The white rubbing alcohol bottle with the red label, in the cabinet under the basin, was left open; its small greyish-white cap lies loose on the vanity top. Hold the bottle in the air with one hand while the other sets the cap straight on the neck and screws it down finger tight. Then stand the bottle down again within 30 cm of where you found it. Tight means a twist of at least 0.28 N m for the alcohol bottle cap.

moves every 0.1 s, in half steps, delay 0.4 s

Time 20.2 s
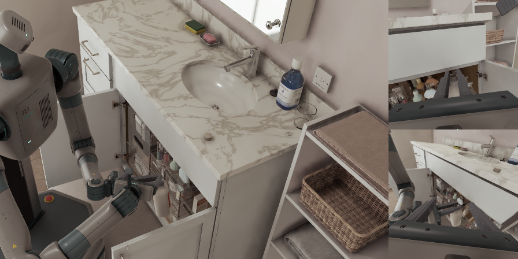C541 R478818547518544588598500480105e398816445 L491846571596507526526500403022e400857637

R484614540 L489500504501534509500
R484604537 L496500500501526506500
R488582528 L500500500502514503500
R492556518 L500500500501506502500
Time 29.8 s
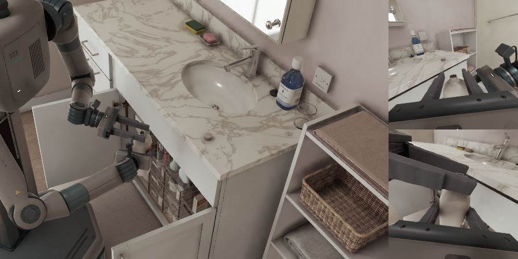C541 R474814583517543588598500481066e395784475 L478789576597518486486500401056e401794668

L577472474492528502500
R507502500500502500500 L598490466491536505500
R512506497500504500500 L605500462491540508500
R520508495500506500500 L605502462491542508500
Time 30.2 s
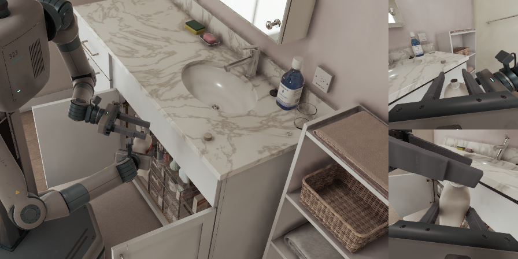C541 R474814583517543588598500481066e395784475 L480783575597519483483499402056e406793668

R529512490500510500500 L601504463493544508500
R535514489500512500500 L594508467497544511500
R539518487498514501500 L589510470501544513500
R540518486498514501500 L579512473505542513500
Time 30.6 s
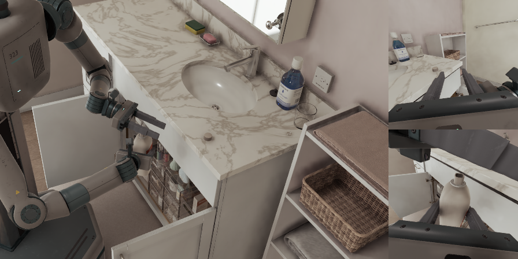C541 R476815583519543588598500479066e395784475 L497781569590520462463493407056e426783678

R540518486500514500500 L567514480512540514500
R540518486500514500500 L553516488520536514500
R539518484500514500500 L544516500526528517500
R536514486500512500500 L536516510532520519500
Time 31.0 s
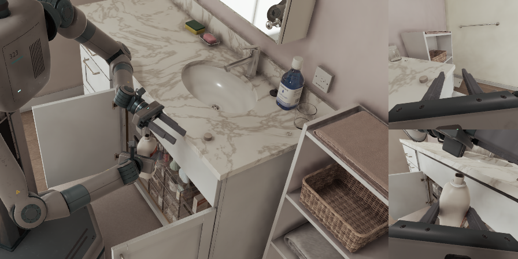C541 R481817581525544586596500472066e395785477 L513782563576524440441489420056e444767686

R529512490500510500500 L531514517535512521500
R520508495 L527512523536508523500
R511504498500504500500 L524510525536504526500
R506502499 L523510528537500527500
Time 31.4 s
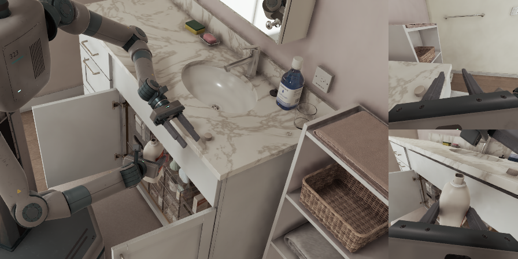C541 R488820578532544584593500465066e395785478 L522784561561538430427492432056e461749689

L521508529537498527500
L521506529535498528500
L520504530535496528500
L521504532534494531500
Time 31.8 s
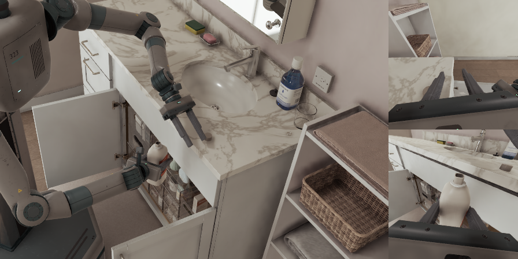C541 R491821577535543583592500461066e395786479 L527785565551559438425496434056e472733687

L518502531534494531500
L519502533532494532500
L518500531531492530500
L519498533531492530500
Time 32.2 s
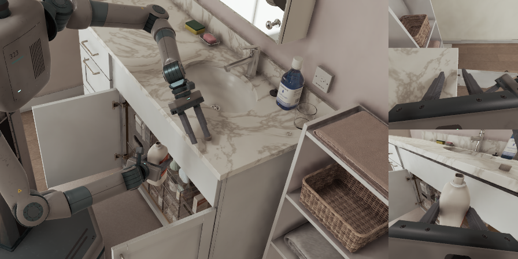C541 R491822577535543583592500461066e395786479 L530786570541579454427498432056e480724681

L516498532531492530500
L517496534531492530500
L517496534531492530500
L515496530528492528500
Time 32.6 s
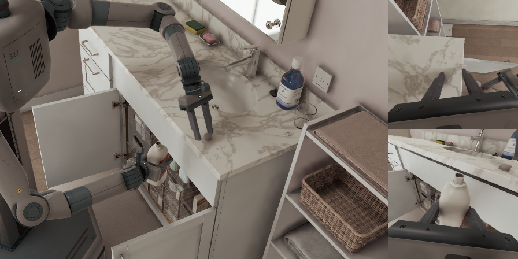C541 R491822577535543583592500461066e395786479 L533786575526592472430498428056e486718672

L511496524522494522500
L507498517515496514500
L506500510509498508500
L503502505
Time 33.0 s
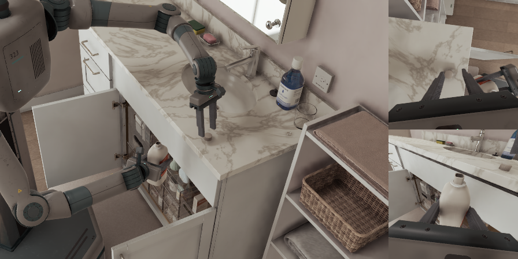C541 R491822577535543583592500461066e395786479 L536785581509599491434499425056e492714661

hold
hold
L503510501
L503518501
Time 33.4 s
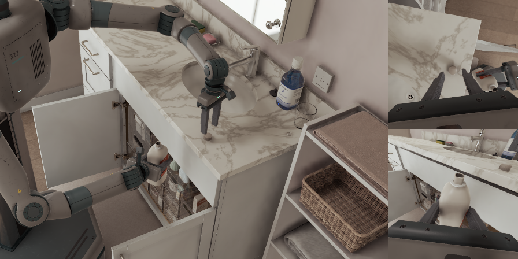C541 R491822577535543583592500461066e395786479 L537784584500600500436499423056e494712656

L502532503
L502542503499498498500
L500550504
L500550504
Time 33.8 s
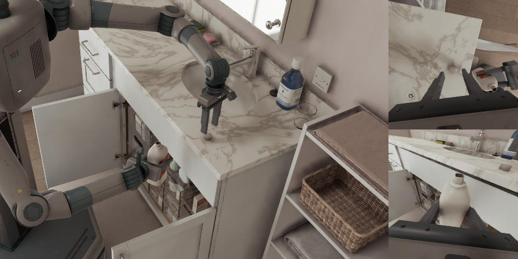C541 R491822577535543583592500461066e395786479 L537784584500600500436500423056e494713656

L500542504
L504530502
L503518501
hold
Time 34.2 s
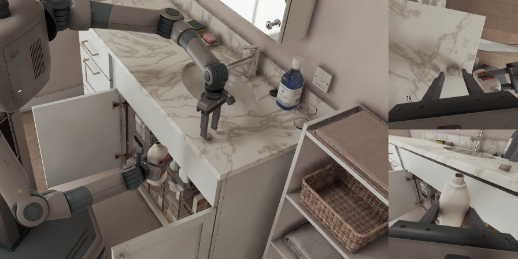C541 R491822577535543583592500461066e395786479 L537791584500600500437500423056e493717657

hold
L503504501502500499496
hold
L503502501500500500496
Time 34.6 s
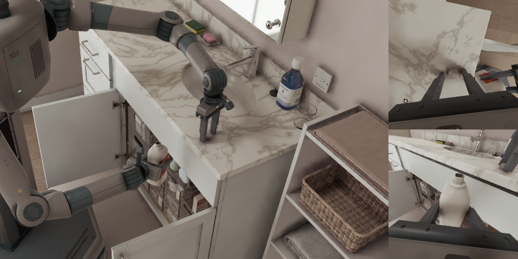C541 R491822577535543583592500461066e395786479 L537796584500600500437500422056e492719656

hold
L502502503500500500496
hold
L501504502500500500496
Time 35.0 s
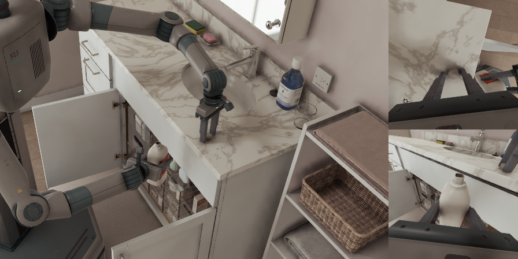C541 R491822577535543583592500461066e395786479 L537796584501600500437501422048e492719656

L503502501
L503502501500500500496
hold
L503502501500500500496
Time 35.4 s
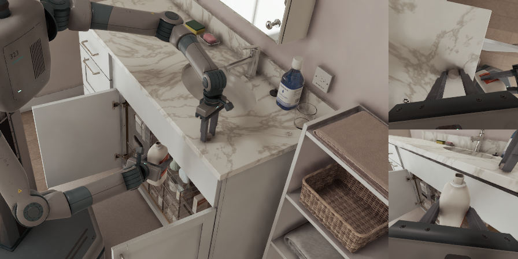C541 R491822577535543583592500461066e395786479 L536796584501600500437501422040e492719656

hold
L503504501500500500496
hold
L501504502500500500496
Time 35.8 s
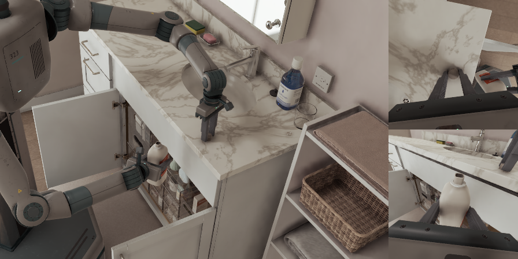C541 R491822577535543583592500461066e395786479 L537796584501600500437501422032e492718656

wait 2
L497492499499500503500
L489480497499498503500e505482497
L473460493499494503500
L454450488499490503500
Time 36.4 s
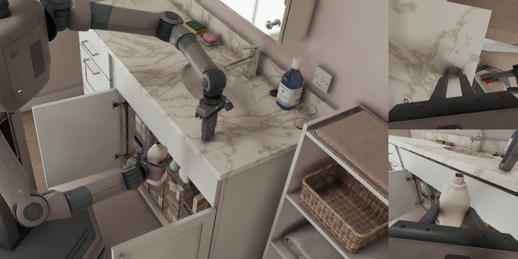C541 R491822577535543583592500461066e395786479 L536796584501600500437501422031e492719656

L427458482499488503500
L407478475499486503500
L391496471499486503500
L384506468499484503500
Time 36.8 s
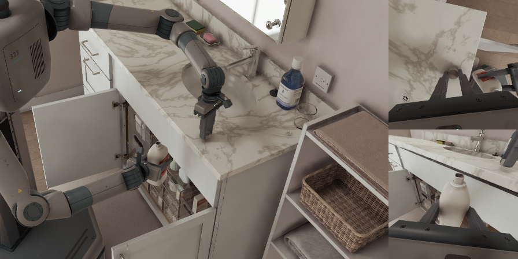C541 R491822577535543583592500461066e395786479 L532790583500600500439500421031e493715658

L383510469499484503500
L385514469499484503500
L396516472501488502500
L410520476501490502500
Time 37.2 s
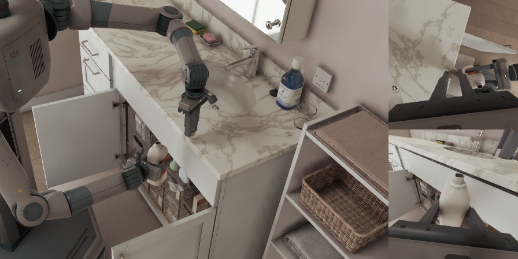C541 R491822577535543583592500461066e395786479 L514787578500600500446500416031e492716660

L433518481
L454516488499492503500e503510482
L475512493499474503500
L492506498499448503500
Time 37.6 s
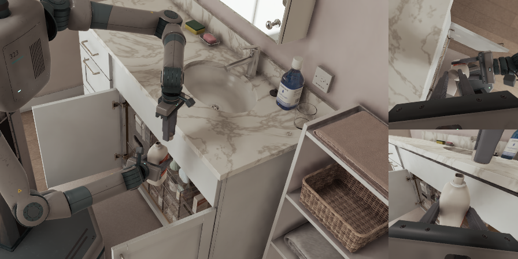C541 R491822577535543583592500461066e395786479 L495789573500600500454500411031e492720658

L500504500501416502500
L503502501501392502500
L504502502501378502500
L503502501500374500500
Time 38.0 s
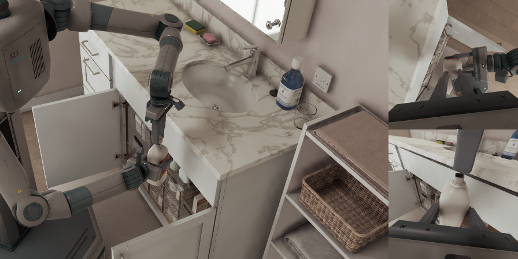C541 R491822577535543583592500461066e395786479 L488791571499600500467499405031e492722656

L504502502503372501500
L501502502503370501500
L503502501501370502500e497518490
L503502501501370502500
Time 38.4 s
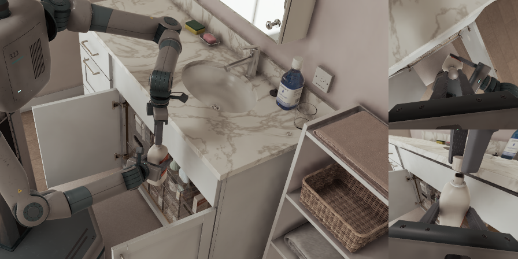C541 R491822577535543583592500461066e395786479 L489791571499600499536500407031e491725656

L503502501501372502500
L503502501501370502500
L501504502503370501500
L501504502501370502500
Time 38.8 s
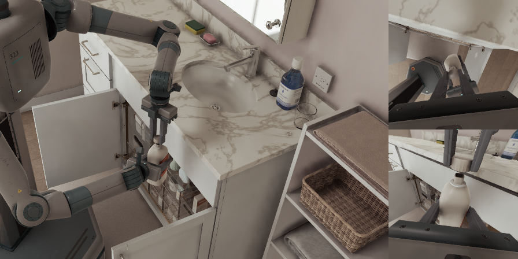C541 R491822577535543583592500461066e395786479 L489791571499600500592501460031e489729656

L501502502501372502500
L503502501501372502500
L503502501501370502500
L503502501501370502500e493524488
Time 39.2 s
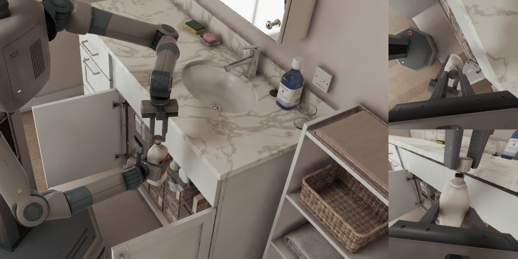C541 R491822577535543583592500461066e395786479 L488791571499600500593501537031e488734656

L503502501501370502500
L503502501503370501500
L502504503503370501500
L503502501500374500500e490526487
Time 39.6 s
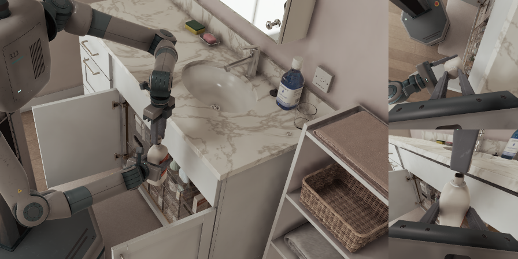C541 R491822577535543583592500461066e395786479 L488791571499600500539501592031e486739655

L503502501500392500500e502498496
L503502501500414500500e514468501
L504502502501446502500
hold
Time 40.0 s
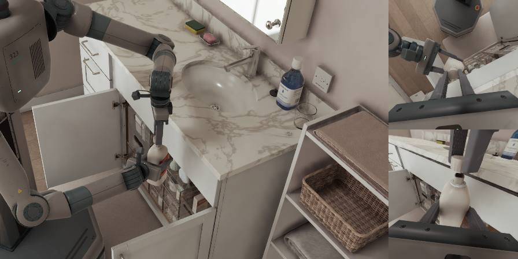C541 R491822577535543583592500461066e395786479 L488791571499600500462500593031e484744654

hold
hold
hold
L501506502
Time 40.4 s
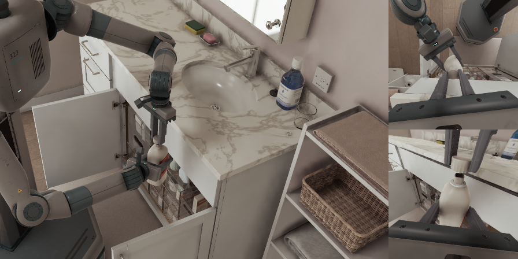C541 R491822577535543583592500461066e395786479 L489791571499600500429499571031e485740655

L501510502
L504516502e501500497
L504520502
L504520502
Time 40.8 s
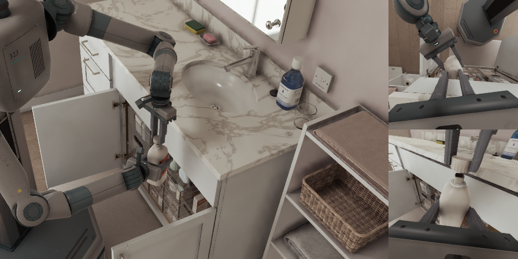C541 R491822577535543583592500461066e395786479 L489791571499600500429499570031e485740655

L504516502
L505510501
L505508501
hold
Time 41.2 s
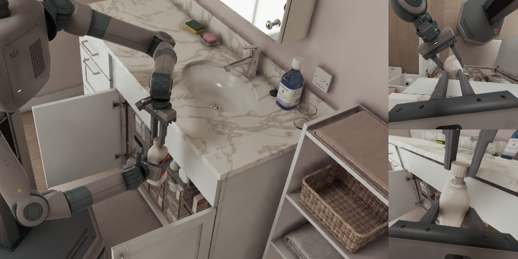C541 R491822577535543583592500461066e395785479 L489794571499600500429499570031e485740655

L502506503
L500506504
L498506504
L498506501
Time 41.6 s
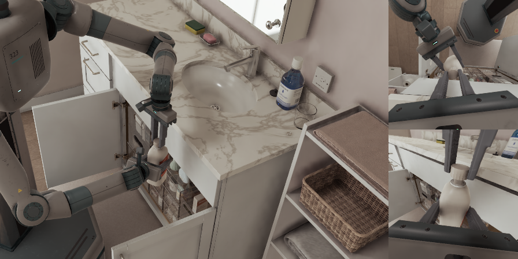C541 R491822577535544583592501461066e395785479 L489795571499600500429499570031e485741655

L499508498
L502508496
L503508498
L505508501
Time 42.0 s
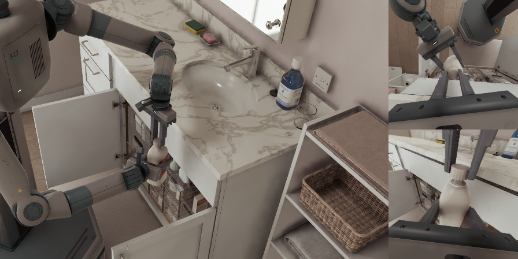C541 R491822577535544583592500461066e395786479 L489795571499600500429500570031e485741656

L505508504
L502512503
L499516503
L498518501
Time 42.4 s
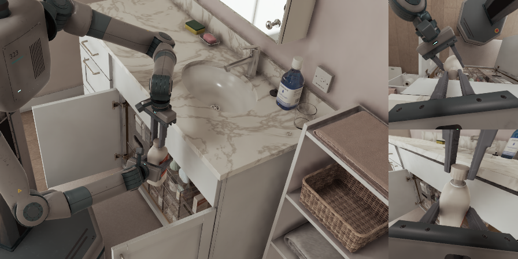C541 R491822577535543583592500461066e395786479 L489795571499600500429499570031e485741655

L501520502
L501520502
hold
hold
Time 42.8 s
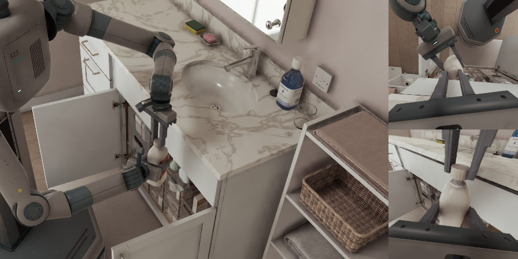C541 R491822577535544583592501461066e395785479 L489796571499600500429500570031e485741655

L501516502
hold
L501516502497498499500
L501512502499492498500
